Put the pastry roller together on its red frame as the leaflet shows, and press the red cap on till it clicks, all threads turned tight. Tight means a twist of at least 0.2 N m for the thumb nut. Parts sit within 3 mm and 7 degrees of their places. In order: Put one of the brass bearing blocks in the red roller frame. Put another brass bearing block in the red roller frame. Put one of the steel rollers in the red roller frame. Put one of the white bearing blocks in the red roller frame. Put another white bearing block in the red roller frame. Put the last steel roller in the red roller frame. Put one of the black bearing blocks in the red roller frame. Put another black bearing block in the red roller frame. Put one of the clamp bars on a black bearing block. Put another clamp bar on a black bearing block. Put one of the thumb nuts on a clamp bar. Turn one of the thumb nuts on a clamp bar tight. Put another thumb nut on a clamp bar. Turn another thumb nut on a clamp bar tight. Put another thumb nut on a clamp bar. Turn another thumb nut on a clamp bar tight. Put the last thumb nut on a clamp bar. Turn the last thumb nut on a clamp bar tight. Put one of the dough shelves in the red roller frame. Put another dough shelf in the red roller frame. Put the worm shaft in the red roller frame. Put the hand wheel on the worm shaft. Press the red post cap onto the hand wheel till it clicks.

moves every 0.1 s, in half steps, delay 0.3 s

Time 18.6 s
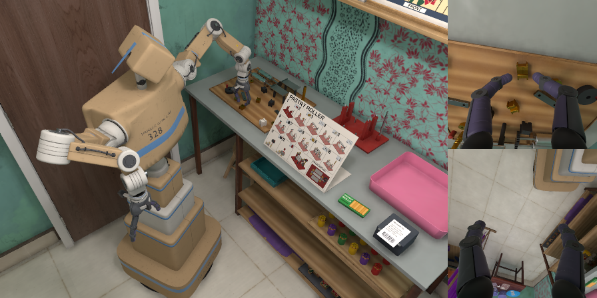C543 R425777450500600500548500588126t500426646i500574647e375681449 L520823686499600500425500566035t500526646i500474647e480715691

L498512499
L497508498
hold
hold
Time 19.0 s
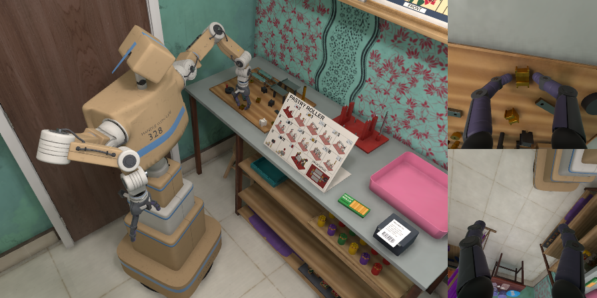C543 R425777450500600500548500588126t500426646i500574647e375681449 L520828686500600500425500566035t500526646i500474647e481718691

hold
Lt500488500i500511500
L495498502
Li500512500
L497494501t500489495i500517493
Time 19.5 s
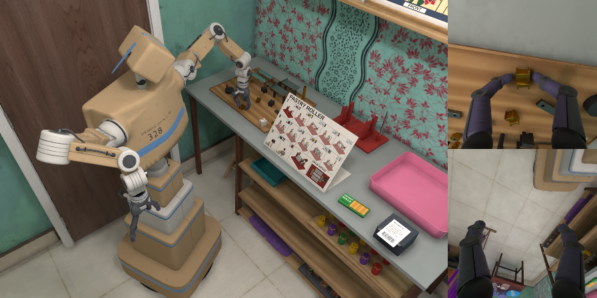C543 R425777450500600500548500588126t500426646i500574647e375681449 L520829686500600500425500566035t500526646i500475646e481719691

L497476501t500477487i500534480
R497498501 L497450501t500468480i500545468
L497428505498498499500i500543470
L495414518498496499500t500467481i500545469
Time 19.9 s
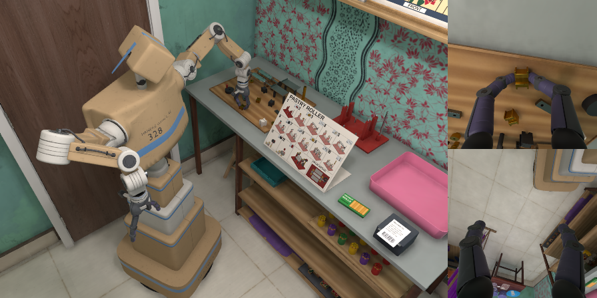C543 R425777450500600500548500588126t500426646i500574647e375681449 L519827686500600500425500566017t500517646i500483646e481717691

L491410548500494500500
L488412576500492500500t500468481
L485416592500490500500
L484416603500488500500
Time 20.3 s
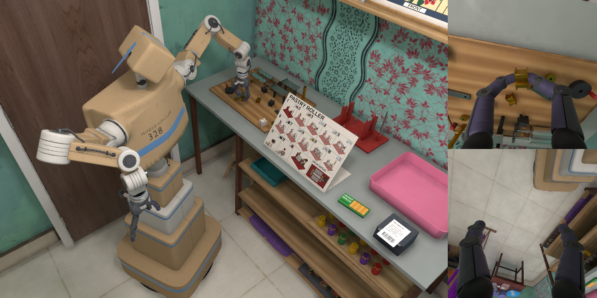C543 R425777450500600500548500588126t500426646i500574647e375681449 L519812690500600500424500565016t500516645i500483646e476709691

L484424594500488500500
L486436582502490501500
L490448563502492501500
L493468537
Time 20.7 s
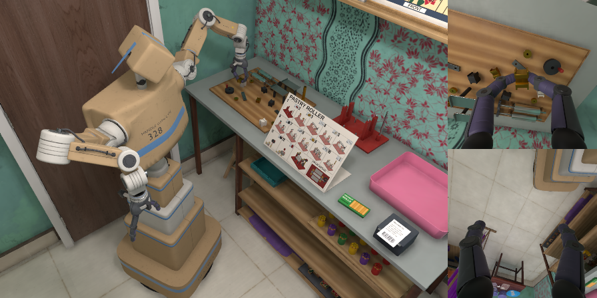C543 R425777451500600500548500588126t500426646i500574647e375681449 L516795710501600499419501558016t500516645i500483646e470699689

L495482518501498498500
hold
hold
L498498499502500501500
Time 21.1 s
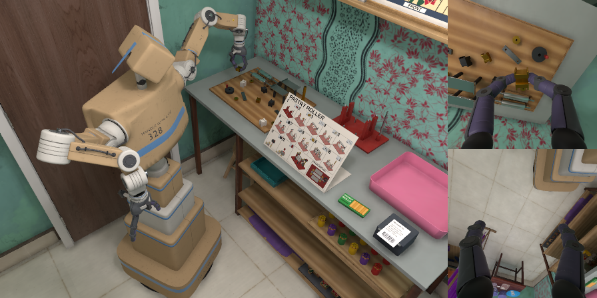C543 R425777451500600500548500588126t500426646i500574647e375681449 L515786721500600500416500555016t500516645i500483646e472697687

hold
hold
hold
B502500498
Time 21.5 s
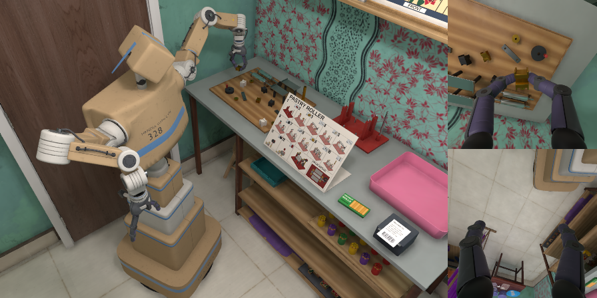C543 R425777451500600500548500588126t500426646i500574647e375681449 L515786722500600500416500554016t500516645i500483646e472697687

B507501496
B512503494
B517504492
B522505489
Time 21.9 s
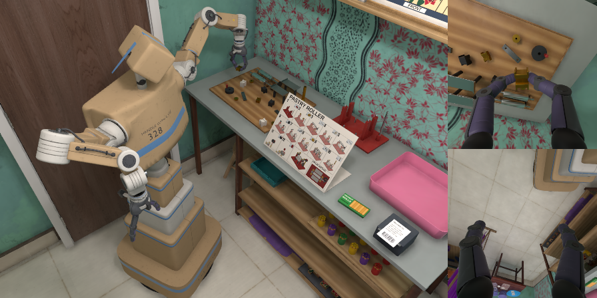C543 R425777450500600500548500588126t500426646i500574647e375681449 L516786721501600500416500555016t500516645i500483646e473697687

B526505487
B530506485
B535507483
B539508481
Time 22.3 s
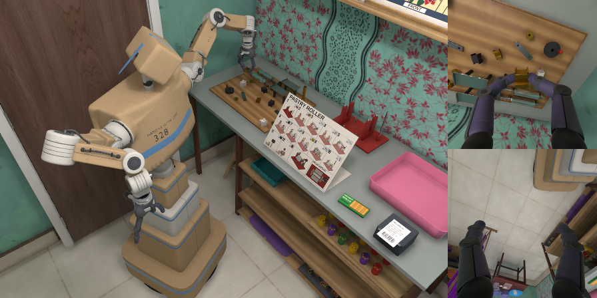C543 R431777447500600500551500586126t500426646i500574647e381681447 L531786715500600500418500557016t500516645i500483646e487697681

B542508479
B545509477
B548509477
B551510475
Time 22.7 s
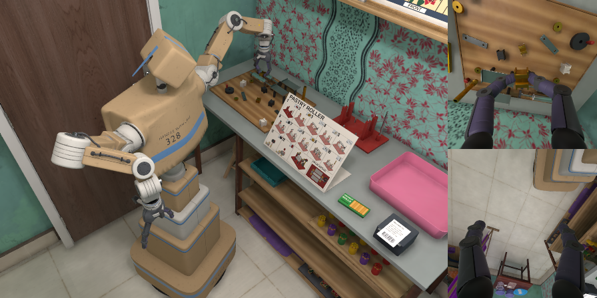C543 R438777442500600500555500584126t500426646i500574647e388681445 L551786705500600500421500561016t500516645i500483646e503697675

B552510474
B552510474
B555511473
B555511473
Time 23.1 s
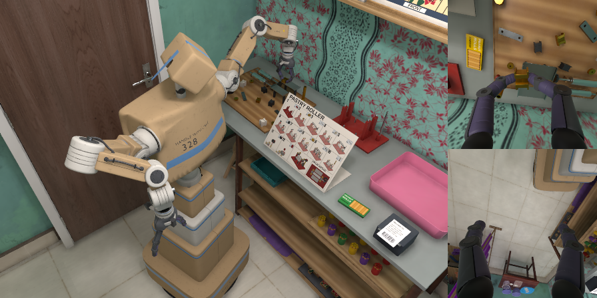C543 R450777433500600500561500579126t500426646i500574647e399681440 L581786687500600500426500567016t500516645i500483646e530697661

L498496499 B554510474
B553510474
B552510474
B550510475
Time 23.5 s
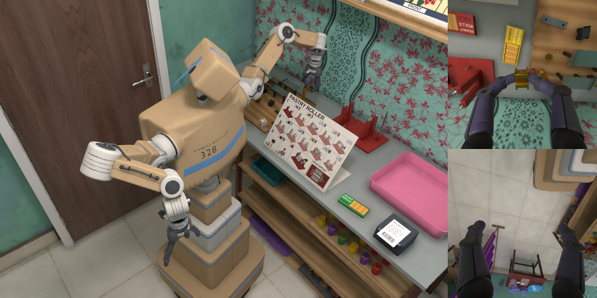C543 R463777422500600500568500574126t500426646i500574647e414681432 L617786663500600500432500573016t500516645i500483646e567697640

B547509477
B545509478
B543508479
B539508480
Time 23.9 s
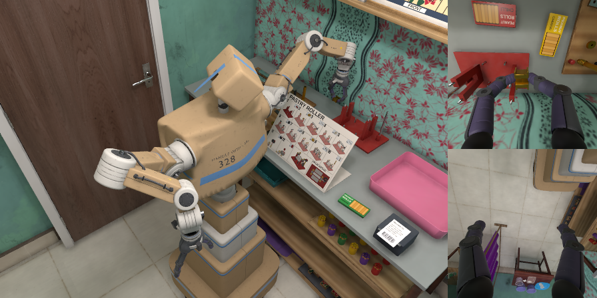C543 R473777412500600500573500568126t500426646i500574647e425681425 L644786640500600500437500578016t500516645i500483646e592696621

B535507483
B531506485
B527505487
B522505489
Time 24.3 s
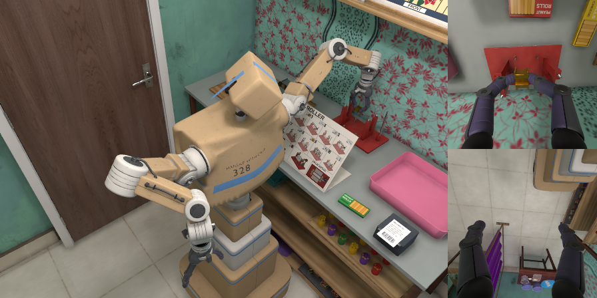C543 R480777403500600500577500564126t500426646i500574647e433681420 L664786621500600500442500582016t500516645i500483646e612696605

B517504491
B512503494
B507501497
hold
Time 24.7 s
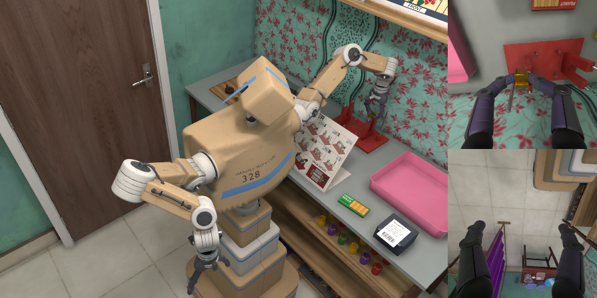C543 R484777398500600500579500561126t500426646i500574647e437681417 L675786610500600500445500583016t500516645i500483646e621696597

hold
hold
hold
L502492520500498500500
